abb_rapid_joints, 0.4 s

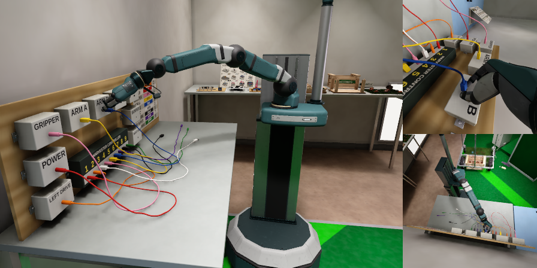R joints 49 58 44 17 -66, 599 -663 275, -3 -80 -60, 100 -4 0, 9, tips 16 29 124, 16 62 125, 7 45 63. Torso joints 635. Base. Camera 1490 -96 491, -93 -22 -31, -22 97 -1
MoveAbsJ [49.2,58.0,43.6,17.0,-65.8], vmax, fine, tool0;
g_MoveTo 9.1;
Set_thumb [16.1,29.3,124.1];
Set_index [16.3,61.6,125.1];
Set_middle [6.7,45.2,62.9];
Set_torso [634.9];
Set_base [0.0,0.0,0.0];

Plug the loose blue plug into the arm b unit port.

MoveAbsJ [48.4,52.1,57.0,6.1,-69.3], vmax, fine, tool0;
g_MoveTo 8.9;
Set_thumb [16.1,30.5,123.1];
Set_index [16.3,64.6,125.1];
Set_middle [6.6,45.3,62.9];
